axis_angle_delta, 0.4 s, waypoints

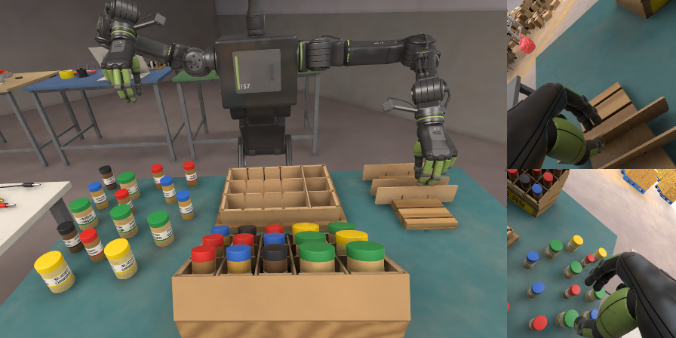R 365 -328 1118, 0 0 -100, 100 0 0, 44, tips 15 17 124, 23 76 126, 6 77 125, -10 40 66, -22 39 60. L 480 430 888, 0 -1 -100, -100 0 0, 15, tips 15 -32 125, 24 -62 126, 7 -62 125, -10 -40 66, -21 -39 60. Base. Camera 1116 46 1317, -85 -7 -51, -4 100 -7

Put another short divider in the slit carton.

right position: 0.0 0.0 0.0; rotation: 0.87 -0.48 0.07 0.1; thumb: 0.0 0.0 0.0; index: 0.0 -0.1 0.0; middle: 0.0 0.0 0.0; ring: 0.0 0.0 -0.1; little: 0.0 0.0 0.0
left position: 0.2 -0.2 -3.4; rotation: 0.24 0.35 -0.91 0.3; gripper: 1.5; thumb: 0.0 0.1 -0.1; index: 0.0 0.0 0.0; middle: 0.0 0.0 0.0; ring: 0.0 0.0 0.0; little: 0.0 0.0 0.0
base: 0.0 0.0 0.0
